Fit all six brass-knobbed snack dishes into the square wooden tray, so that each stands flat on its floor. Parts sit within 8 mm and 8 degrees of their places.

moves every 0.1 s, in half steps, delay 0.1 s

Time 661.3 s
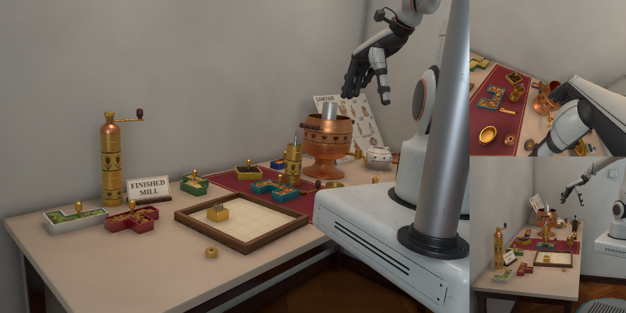C514 R597522529500600499461501592136t521485675i530648677m506649678r482650673l460647646e595424405

hold
Ri499500500m500498500
Ri497500500m500473498r500485502l500497502
Ri494500500m501437479r501441491l502469509
Ri493500499m502425446r502417458l509424494
Rm503449440r503434425l510416453
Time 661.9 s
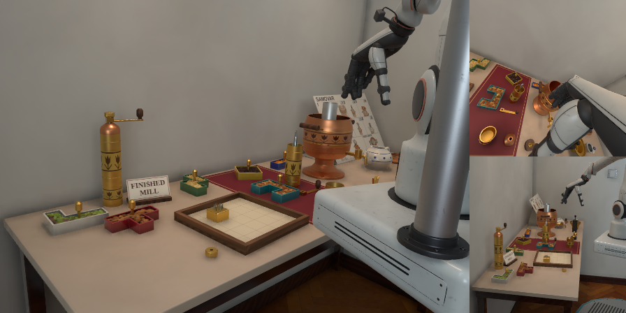C514 R597522529500600499461501592125t521485675i526649677m506613672r482622674l461636651e595424405

Rm502481460r501474440l505452435
Rm501496486r501495474l502489452
R500500500m500499491r501500497l500501485
Ri500501500r501500494l501501494
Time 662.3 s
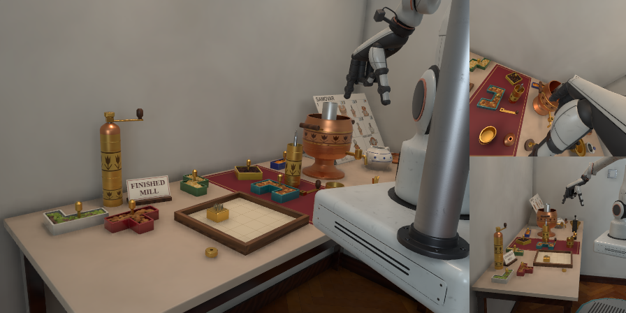C514 R597522529500600499461501592097t521484675i522643678m509562612r485557599l469555591e595424405

R491500506501500498500t500506501i500496500
R475502516502500497500t500511501i500490500r500500496
R457506528502500494500t500514501i500488500
R445508537503500492500t500513500i500489500
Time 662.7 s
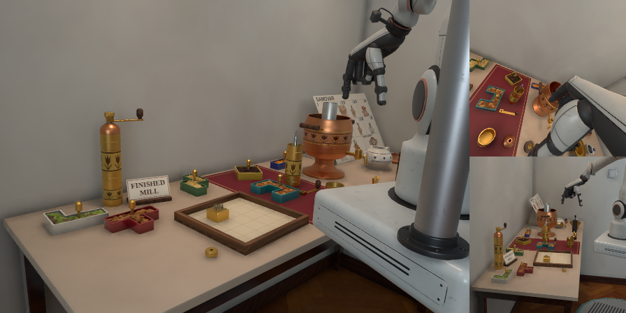C514 R594522531501600500461501592087t522491676i522637678m509562606r486557594l470556585e595424406

R435510544504500491500t500512500i500488500
R429512549506500492500t500512500i500489500
R423514553507500490500t500512500i500489500
R424516555507500490500t500511500i500489500
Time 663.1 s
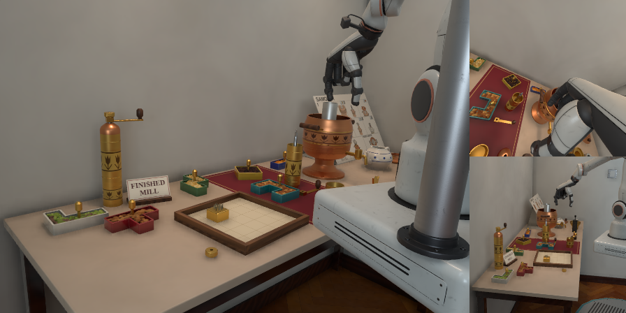C514 R581525541508600502461502592062t522508677i522621678m509562605r486557594l470556585e596423414

R425518557507500490500t500510500i500488500
R426520559507500490500t500510500i500488500
R428522563508500489500t500510500i500489500
R432524564508500489500t500510500i500495500
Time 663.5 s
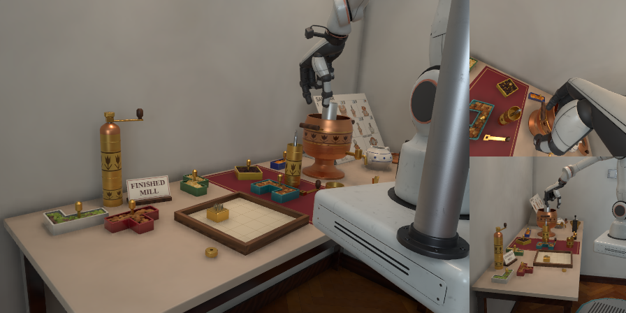C514 R565529553517598505462502592041t522522677i522606678m509562605r486557594l470556585e593425428

R435526567507500490500t500504500
R440528567507500490500t500503500i500493499m500500499r500500499l500500499
R449532569508500489500i499498500m500500501
R458538573508500489500t500502500i500498500m500500501
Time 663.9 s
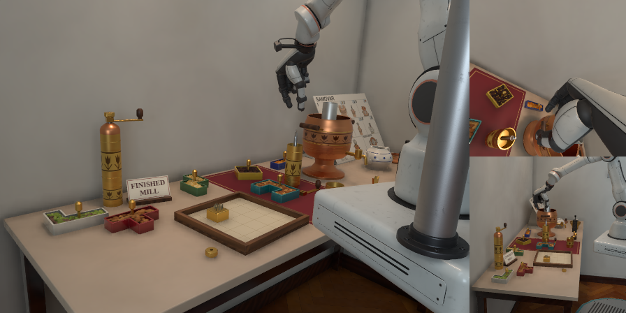C514 R551535569525596509462502592029t521530677i522600678m509562605r486557594l470556585e585430445

R471542576507498490500t500510498i500492498m500500498r500500498l500500498
R488548573507500490500t500502500i499500500m500501500r500500501l500500501
R502552574509500492500t500500501r500500501
R512556574508500493500t500498501l501500501
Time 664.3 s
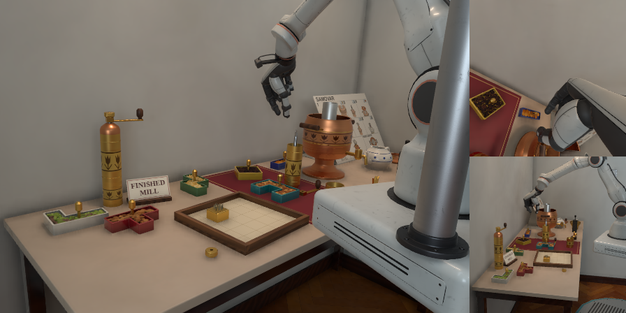C514 R544544585534593512462502592020t522536676i522594677m509561604r486557593l469556583e577440461

R523556572506500495500i500501500m500500501
R530556570506500495500
R532562564506498495500
R531570558505498494500
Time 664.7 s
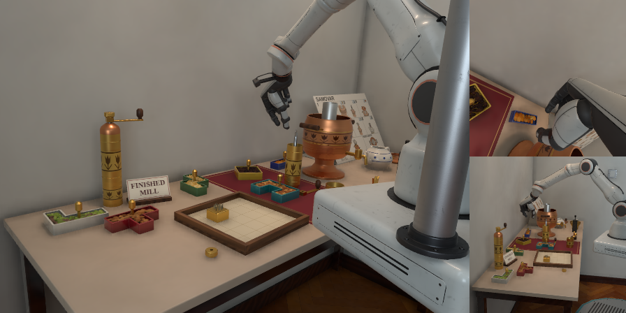C514 R547557601538591514462501593024t521534677i522599678m509562606r486557594l470556585e574452475

R527572548506500495500
R520570533
R514566521504500498500
R511558516
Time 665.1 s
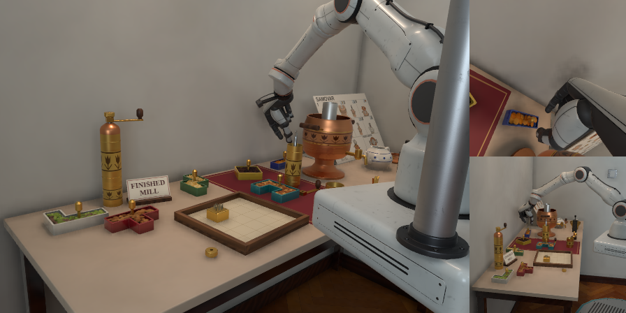C514 R552573611541590516462501592024t521534677i522599678m509562606r486557594l470556585e573465484

R508546509
R506534502
R503520500
R503508500
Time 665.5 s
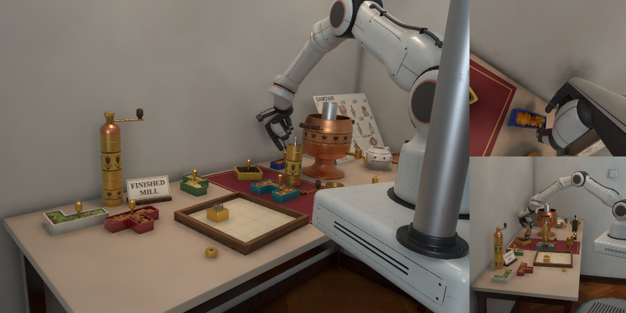C514 R553583613542589517462501592024t521534677i522599678m509562606r486557594l470556585e572472488

hold
hold
hold
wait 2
R502496497
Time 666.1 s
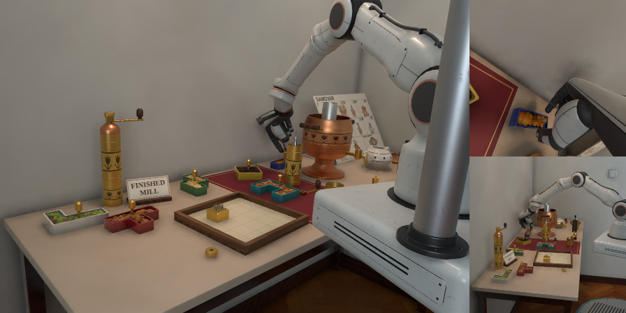C514 R553585614542589517462500592024t521534677i522599678m509562606r486557594l470556585e572472489

hold
hold
hold
R499506494t500504500i500496500
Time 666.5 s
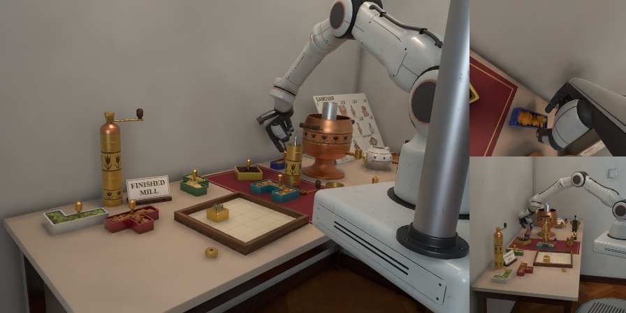C514 R553584613542589517462500592024t521534677i522599678m509562606r486557594l470556585e572472489

R498512493t500506500i500495500
Ri500495500
Rt500505500i500495500
Rt500504500i500495500
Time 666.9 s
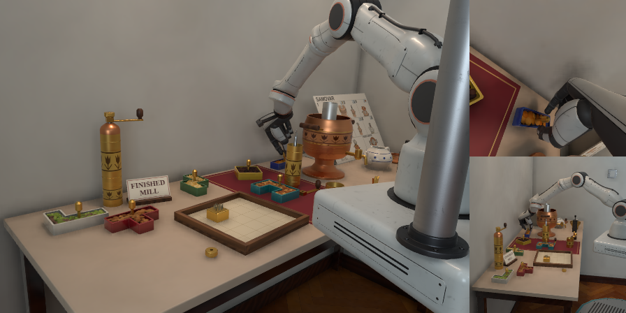C514 R553586613542589517462500592016t522540677i522594678m509562606r486557594l470556585e572473489

Rt500504500i500494500
Rt500504500i500494500
Rt499504500i500494500
Rt499505500i500494500
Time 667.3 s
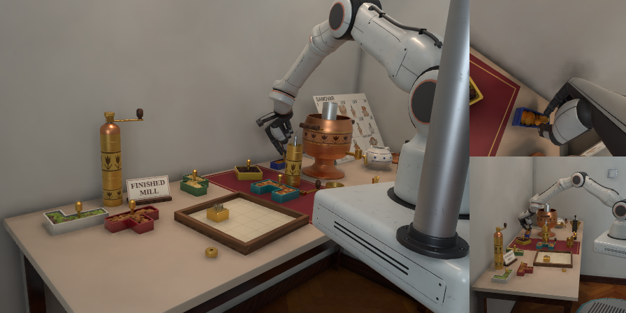C514 R553586613542589517462500592007t522545677i522587678m509562606r486557594l470556585e572472489

Rt500505500i501494500
Rt500505500i500499500
Rt501504499i501494498
Rt501510497i502487496m500500496r500501497l500500497
Rt502516494i503481493r500500496
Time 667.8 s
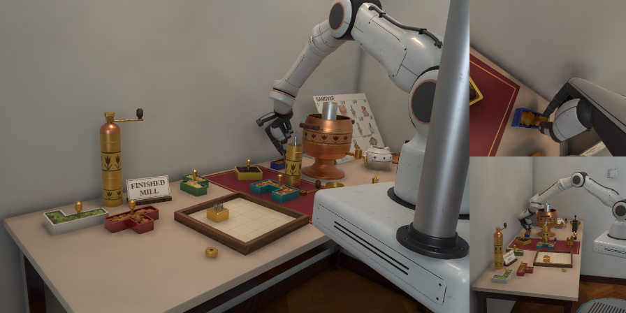C514 R553586613542589517462500592001t521550677i522583679m509562606r486557594l470556584e572472489

R501496498t502518494i503480493m500500495r500500496l501501496
R501490498t502520493m500500495r500500496l501501496
R501472498r500500496
R500450497m500500496r500501496l500501497
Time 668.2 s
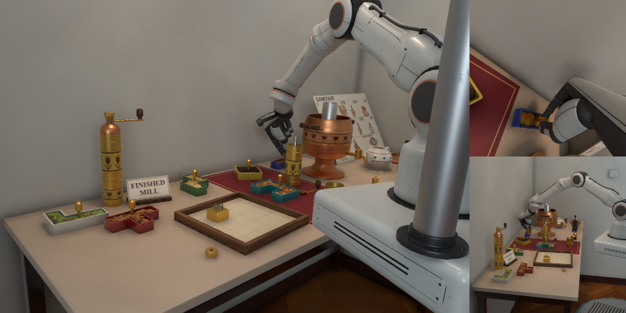C514 R553585613542589517462500592000t521550676i523581678m509562599r486557588l470557579e572472489

R493418490500502500500t502519494m500500496r500501496l500501497
R483396480500506500500
R466394462500514500500m500500496r499501496l500501497
R449406445497520500500
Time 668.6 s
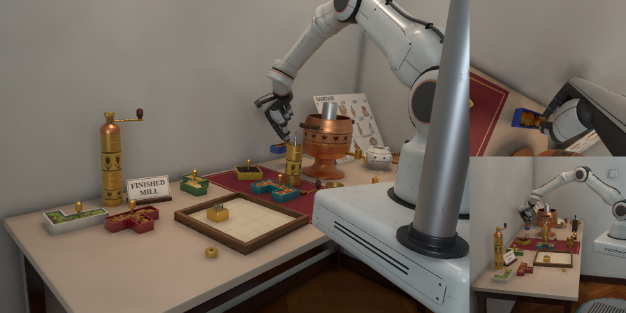C514 R551567610542589517465499594000t521550676i523581678m509563595r486558584l470558576e572463483

R435422429497524500500m500500496r500501497l500501497
R428438419498528499500m500501496r500502498
R427454411497532498500
R429466405497534498500
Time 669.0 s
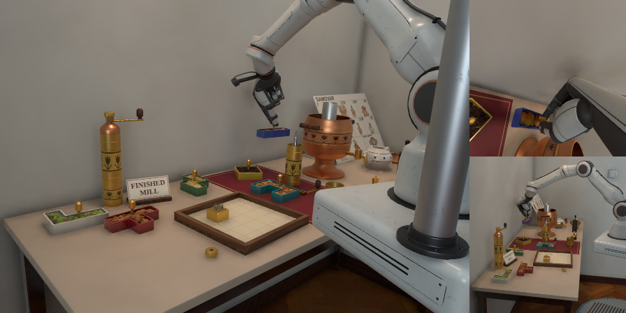C514 R537552594544590508483499599001t521550676i523581678m509564590r486560580l469559572e566454473

R435476399497534498500
R442484394497534498500
R447490388498536499500
R452496387497536498500
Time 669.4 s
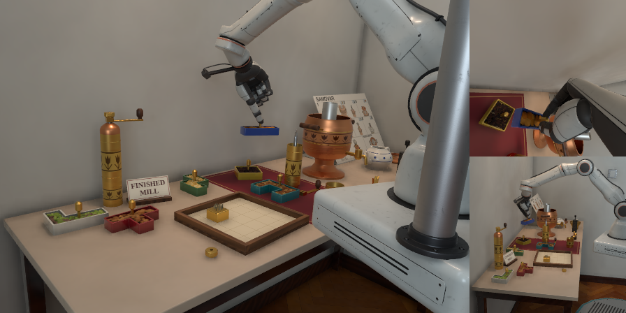C514 R523547572545589497508499600001t521550676i523581678m509564589r486560580l469559572e558451465

R457502383496536499500
R460504383496536499500
R466508382496536499500
R470510380496536499500
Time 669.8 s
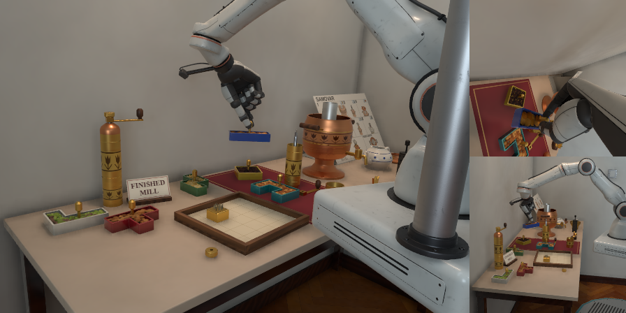C514 R514547546542590486534499594001t521550676i523581678m509564589r486560580l469559572e552450457

R473512382497534498500
R473514380496534499500
R474516381496534499500
R477516380496536499500
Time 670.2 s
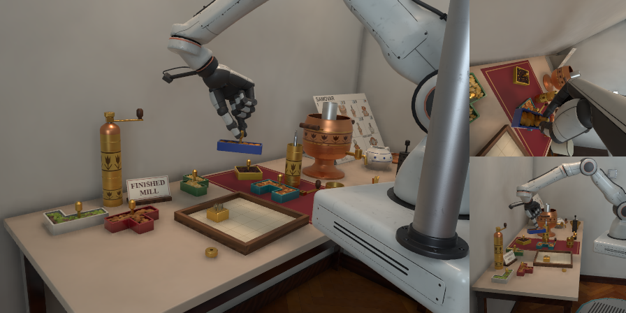C514 R507551520537590476556499583001t521550676i523581678m509564589r486560580l469559572e547449451

R479516382496536499500
R479516382496536499500
R477516380496534499500
R477516380496534499500
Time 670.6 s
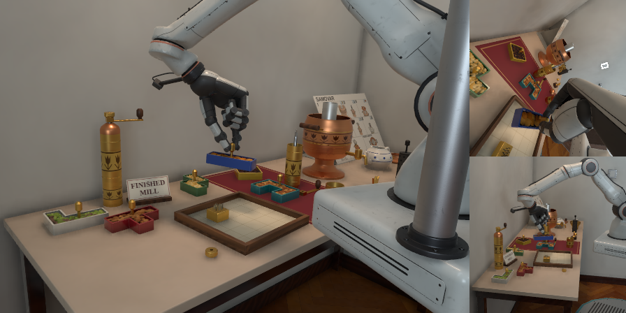C514 R501554495529590467576500566001t521550676i523581678m509564589r486560580l469559572e543449445

R478522379496534499500
R481532386496534499500
R485552406496528499500
R490568433497520500500
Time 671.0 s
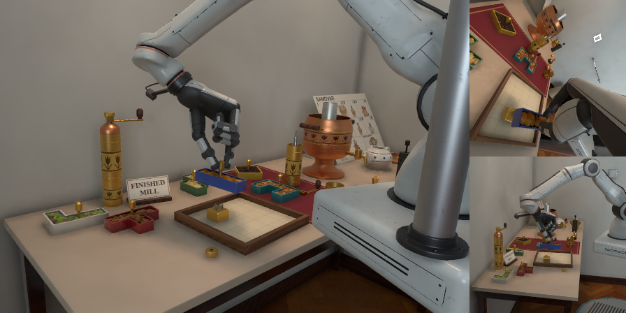C514 R496560470521590461589500545001t521550676i523581678m509564589r486560580l469559572e539450439

R494566461497512500500
R500550487
R502528497
hold
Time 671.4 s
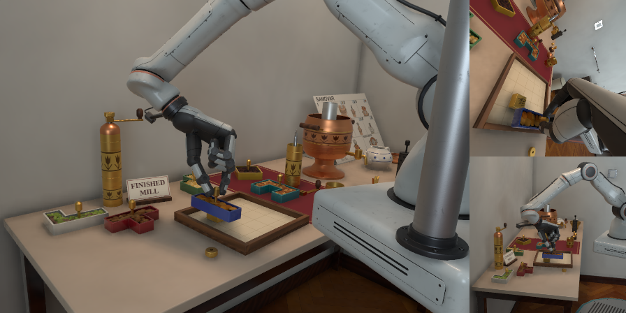C514 R495574462518589458592499539001t521550676i523581678m509564589r486560580l469559572e534455439

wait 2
Rr499501499l501499502
hold
Rl501499502
Rl501499502
hold
Rl502499501
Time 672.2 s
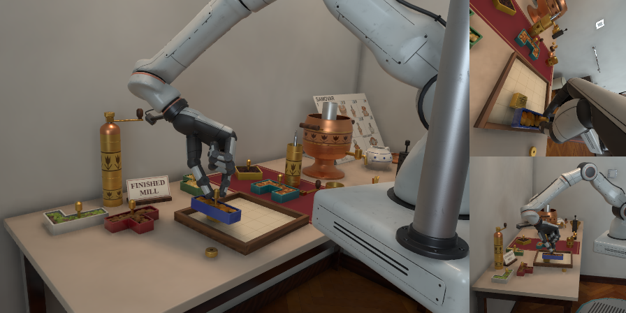C514 R495574462518589458592500539001t521550676i523581678m509564589r485561580l469558574e534455439

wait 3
R504502501502500494500
R509506502504500491500
R507508500
R503508500
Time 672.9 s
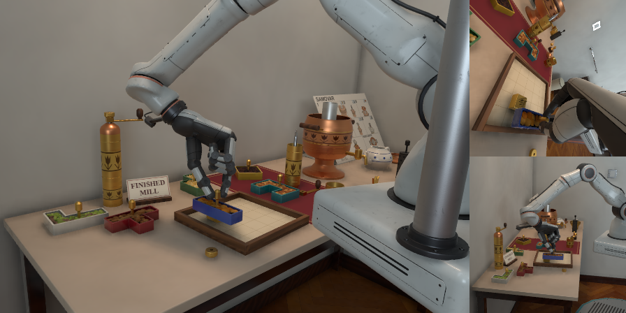C514 R496575463521589460592496539001t521550676i523581678m509564589r485561580l470557574e532457440

R503514500
R503518500
R503520500
R501518498500500500500
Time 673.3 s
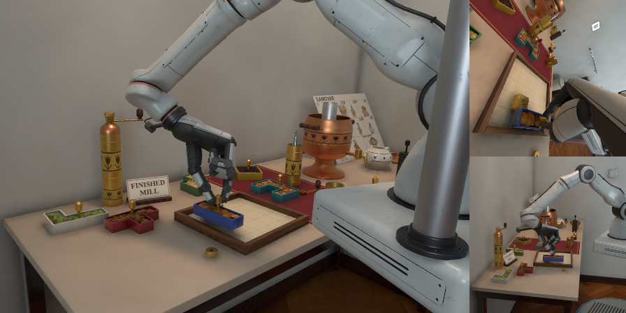C514 R496578463522589460592495539001t521550676i523581678m509564589r485561580l470557574e531458440

R501516498500502500500
R500514497500504500500
R501510498
R501506498
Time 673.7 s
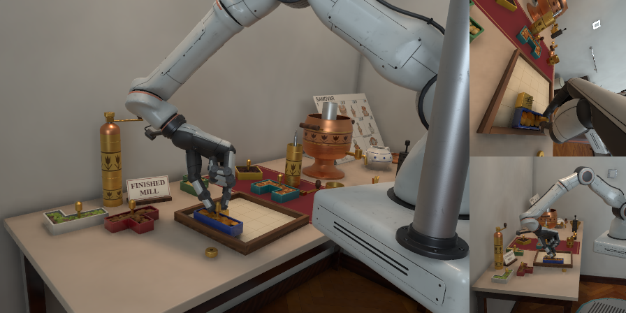C514 R496582462522589459592495538001t521550676i523581678m509564589r485561580l470557574e529461441

hold
hold
R502498501
hold
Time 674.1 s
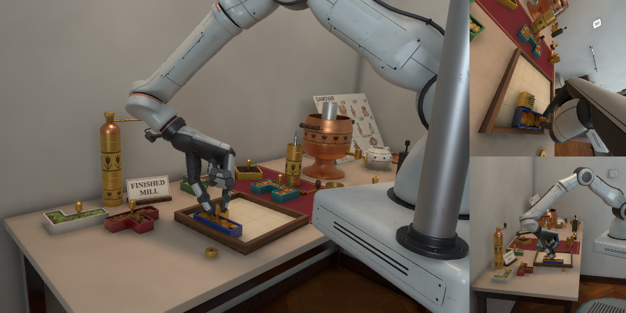C514 R496584462521589459593495537001t521550676i523581678m509564589r485561580l470557574e529462441

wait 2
R501500498t501510497i502490497l500499501
Rt499500500i500499500r500500499l500500501
Rt500499500i500501500r500500499l500501500
R504496498t500498500i499501500r500500499l501501500
R504476498t501498500i500502500r499500500l501500500
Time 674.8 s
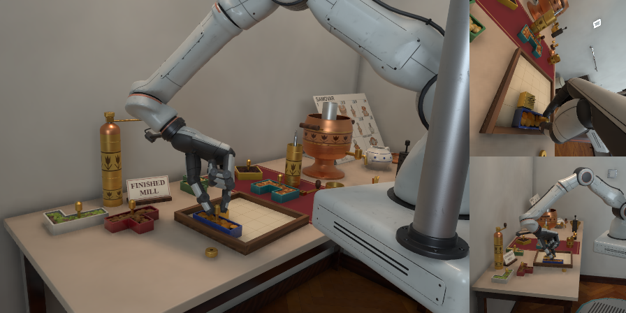C514 R495584463521589459593495537003t521549677i522583679m509564589r485561579l469557575e529462441

R503452502t501498500i500502500r500500501
R506436522503496502500t500493500i499509499m500499506r500500504l501500502
R513438547505492504500t500488500i499513499r500498505l501500502
R519456579509486504500t500489500i499513500m500499510r501495506l501498507
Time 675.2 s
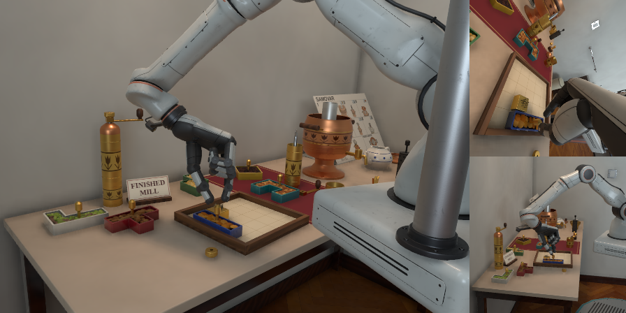C514 R496575464521589460592496539009t521545677i522586678m509563591r486560581l469557575e532457440

R523480602511480506500t500494500m499500506r500498508
R525494616512478507500m499502505l500500504
R524498618512478507500m500500503r500501505l501500503
R525498616514478508500m500500503
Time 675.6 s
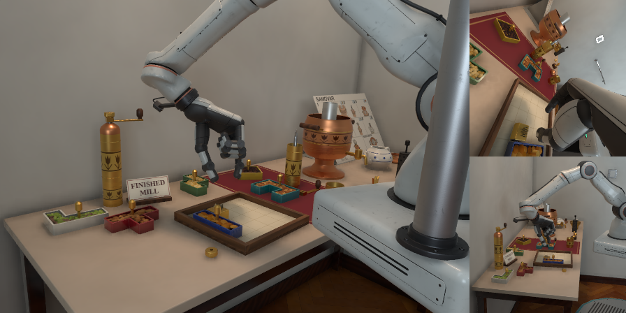C514 R500569486521593469586497550025t521534677i521600678m509563600r486557590l469555582e538453444

R526498619516478509500m500500503r500500502l501500502
R527498618514478511500m500500503
R525498616513478512500r500500501
R527498618513478512500m500499502
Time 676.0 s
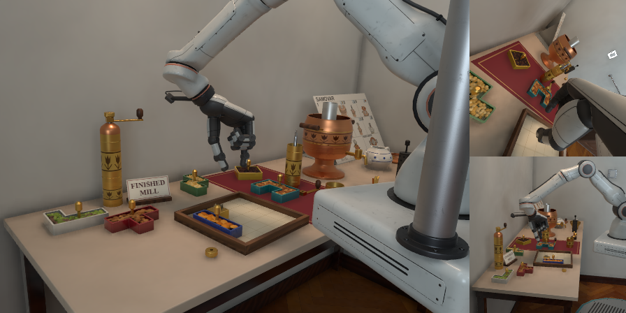C514 R505570512519596480577498563026t521534677i521600678m509563604r486557593l470556584e543452450

R527498618513478512500
R529498619513478512500
R528498616513478512500
R529498619512476514500
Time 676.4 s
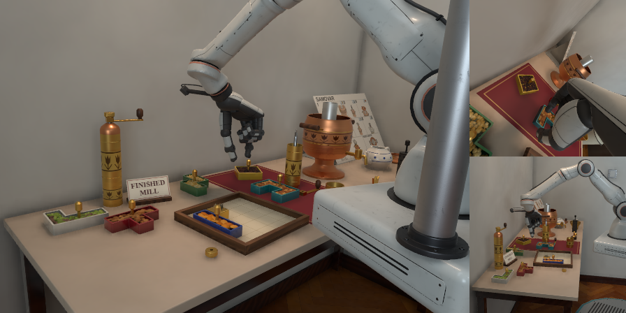C514 R510570539513599489566500575025t521534677i521600678m509562606r486557594l470556585e549451457

R527500618510478513500
R527510615510480513500
R523526602510480513500
R519546572507486510500
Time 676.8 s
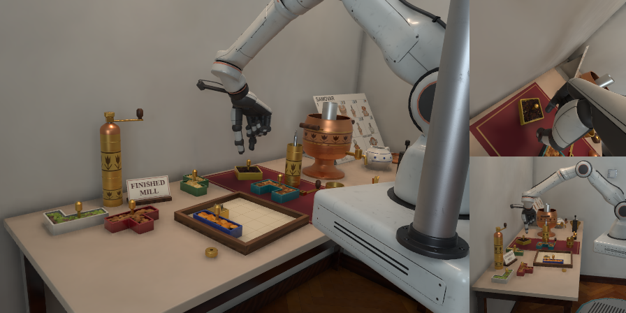C514 R515571565505600496552501585025t521534677i521600678m509562606r486557594l470556585e555454466

R510558540505492506500
R504556515
R502542504
R503522500
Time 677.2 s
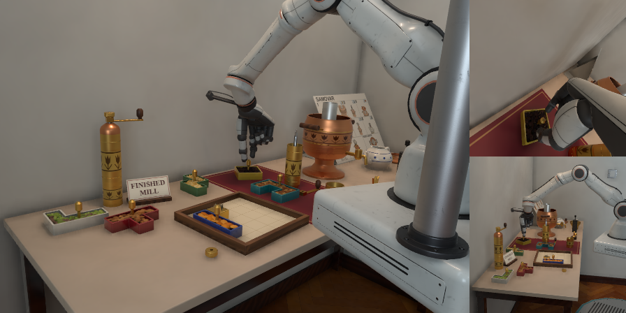C514 R517582576501600498546501589025t521534677i521600678m509562606r486557594l470556585e556461473

hold
R501498498502500501500
hold
Rt500503500i500496500
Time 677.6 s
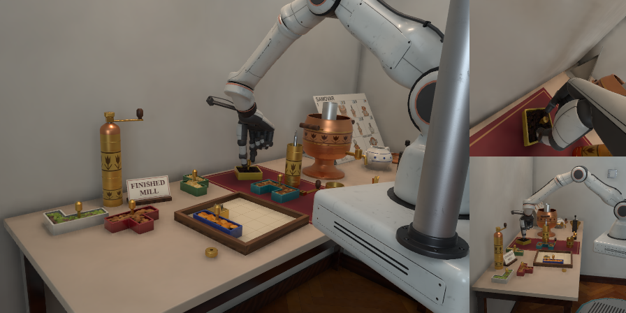C514 R517585576500600499546500589025t521534677i521600678m509562606r486557594l470556585e555462474

R501500498t500505500i500494500
R501502496t500505500i500493500
R502502497t500505500i500493500
R501500498t500504500i500493500
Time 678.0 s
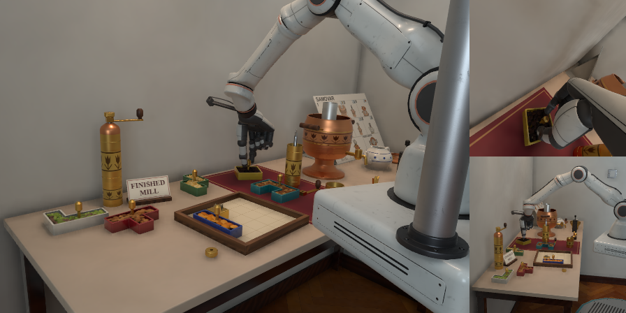C514 R517585576500600500546500589018t521539677i522594679m509562606r486557594l470556585e555462474

Rt500504500i500493500
Rt500504500i501493500
Rt500505500i501493500
Rt500505500i500498499
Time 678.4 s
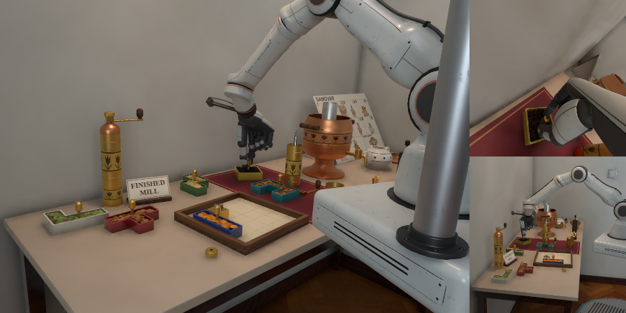C514 R517586576500600500546500589009t522544677i522586679m509562606r486557594l470556585e555462474

Rt500505500
Rt500505500
Rt500503499i501495499m500500499
R503494500t501508497i502489497m500500496r500500496l500500497
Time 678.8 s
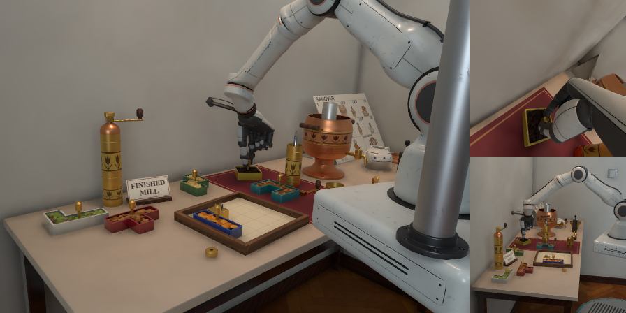C514 R517586576500600500546500589002t522549677i522584678m509562606r486557594l470556585e555462474

R503488500t501511496i502485496m500499495l501500496
R503472500t501513496m500500495r500500496l501501496
R501452496t501515495i502486495m500500495r500500496l501501496
R499424484500496500500t502517494i503484494m500500496r500500496
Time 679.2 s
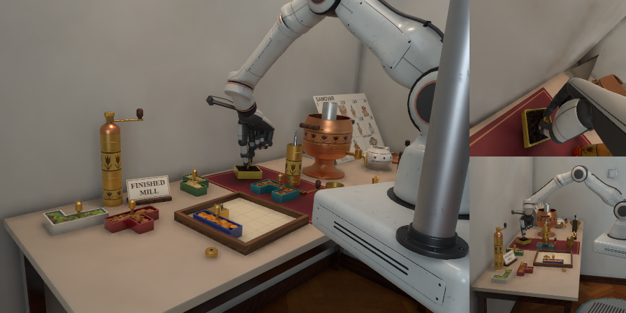C514 R517583576500600500546500589001t522549676i523581678m509561601r486557590l470556581e556461473

R498406466498492499500t502518494i503483494m500500496r500501496l500501497
R496412435500484500500m500500496r500501496l500501497
R493438405500478500500m500500496r499501496l500501497
R491464386498474499500m500500496r499501496l500501497
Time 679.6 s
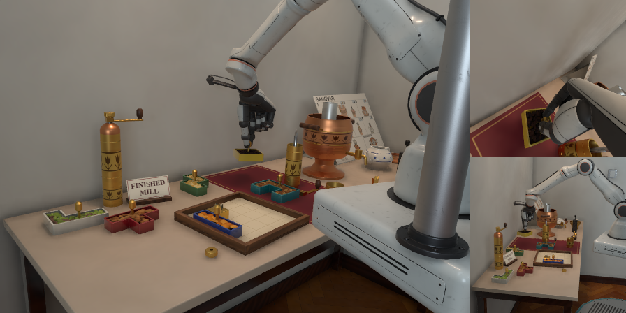C514 R517566568500600500540500592000t522550676i523581678m509562595r486558584l470558576e561448463

R489482382497472500500m500500496l500501497
R488494379497472500500m500501497r500502498l500501498
R489498377497470500500
R489500377497470500500m500502498r500502499
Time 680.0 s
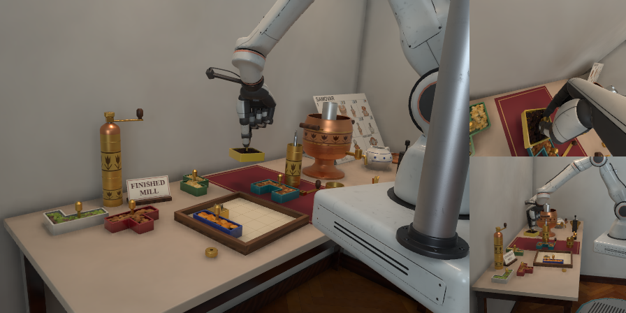C514 R514561543500600501520499598001t522550676i523581678m509563590r486559580l469559573e568435446

R489500377497472500500
R489502374497472500500
R490508380497472500500
R491530401497476500500
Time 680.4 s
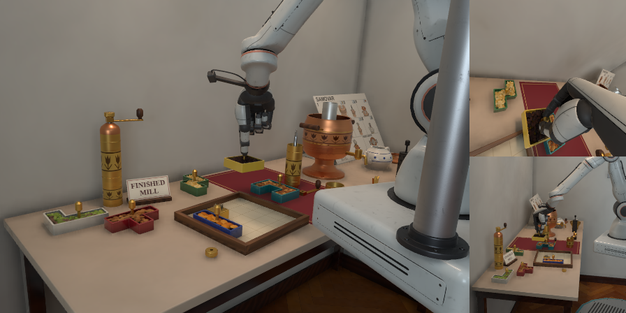C514 R511561516500600501498499600001t522550676i523581678m509565589r486561580l469559572e575428431

R493550425496482502500
R497556458496490502500
R499546484497496500500
R502528497497498500500
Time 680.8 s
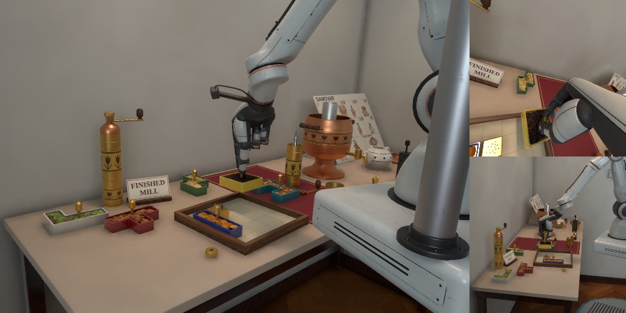C514 R510570499500600501484499599001t522550676i523581678m509565589r486561580l469559572e575427428

hold
hold
hold
hold
